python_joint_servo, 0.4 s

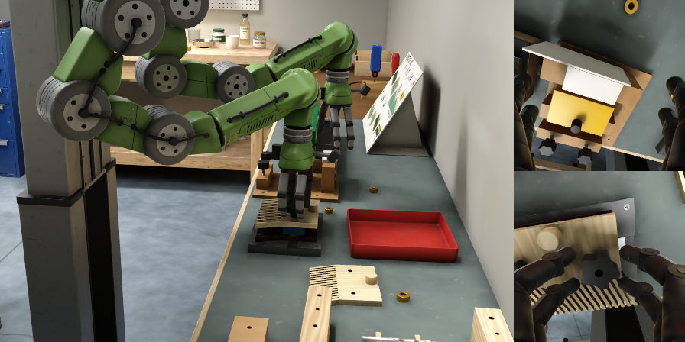R joints -39 -34 88 52 130 135 -94, 366 32 90, -1 0 -100, -13 -99 0, 42, tips 19 -30 146, 18 28 147, -18 28 146, -18 -29 146. L joints 30 -16 84 46 61 -149 140, 443 407 144, 0 0 -100, 32 -95 0, 126, tips 18 74 147, 18 -74 147, -18 -74 147, -18 74 147. Torso joints 775. Base. Camera 444 -1295 620, -11 94 -32, 99 12 1
right.servo_j([-0.673, -0.598, 1.540, 0.909, 2.268, 2.355, -1.645])
right.gripper.move(0.042)
right.move_thumb(0.019, -0.030, 0.146)
right.move_index(0.018, 0.028, 0.147)
right.move_middle(-0.018, 0.028, 0.146)
right.move_ring(-0.018, -0.029, 0.146)
left.servo_j([0.522, -0.286, 1.463, 0.802, 1.063, -2.599, 2.440])
left.gripper.move(0.126)
left.move_thumb(0.018, 0.074, 0.147)
left.move_index(0.018, -0.074, 0.147)
left.move_middle(-0.018, -0.074, 0.147)
left.move_ring(-0.018, 0.074, 0.147)
torso.move(0.775)
base.move(0.000, 0.000, 0.000)

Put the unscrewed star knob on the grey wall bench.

right.servo_j([-0.671, -0.551, 1.433, 1.015, 2.211, 2.438, -1.106])
right.gripper.move(0.041)
right.move_thumb(0.019, -0.029, 0.147)
right.move_ring(-0.018, -0.028, 0.146)
